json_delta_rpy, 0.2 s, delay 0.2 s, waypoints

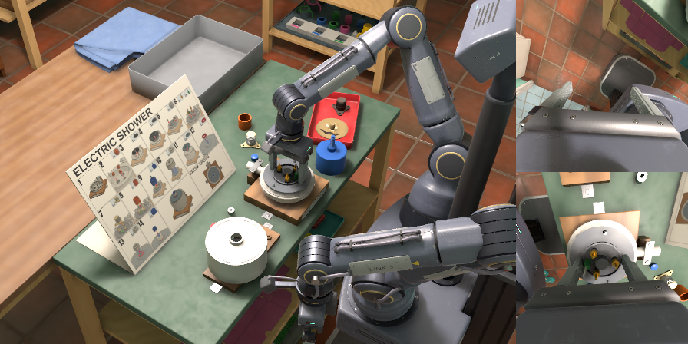R 413 -10 85, 0 0 -100, 100 1 0, 74. L 129 370 113, 0 0 -100, 42 -91 0, 110. Base. Camera -177 1031 1277, 39 -59 -71, -84 -55 0

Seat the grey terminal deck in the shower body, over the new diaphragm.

{"right": {"position": {"x": 0.4, "y": -0.8, "z": -6.6}, "rotation": {"roll": -0.3, "pitch": 0.0, "yaw": -0.7}, "grip": 0.60}, "left": {"position": {"x": 0.5, "y": -0.4, "z": 0.1}, "rotation": {"roll": 0.2, "pitch": 0.1, "yaw": -0.4}}, "base": {"forward": 0.5, "left": 0.1, "turn_left": 0.0}}
